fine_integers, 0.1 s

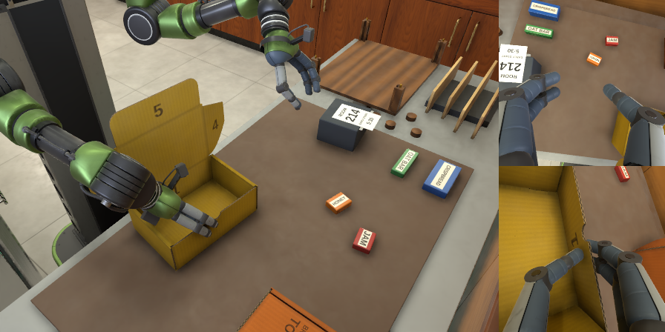R 552 21 77, 45 55 -70, 86 -8 50, 0, tips 0 -6 144, 12 11 147, -12 7 146. L 516 339 242, 58 13 -80, 26 -96 4, 59, tips 0 39 145, 12 -37 146, -12 -38 146. Base. Camera 995 -258 733, -54 49 -68, 67 74 0
55168,2051,7654,-19425,-21023,-11936,0,0,-594,14364,1152,1109,14653,-1152,683,14589,51563,33920,24161,-29115,-4110,-9693,5899,0,3863,14550,1151,-3725,14641,-1152,-3767,14624,0,0,0

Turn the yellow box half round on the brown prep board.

54251,-199,7706,-22947,-18746,-12315,13,0,1346,13241,1151,-849,13702,-1152,-1049,13672,51541,33903,24178,-29110,-4110,-9695,5921,0,3902,14546,1152,-3768,14628,-1151,-3803,14627,-5,-10,-5
